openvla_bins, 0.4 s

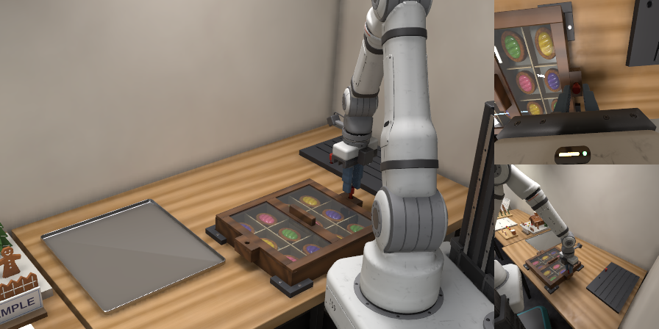R 258 52 1607, -1 89 46, 79 -28 55, 22. Base. Camera 869, 1 -89 -46

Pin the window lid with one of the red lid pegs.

128 118 123 128 128 128 52 128 128 128
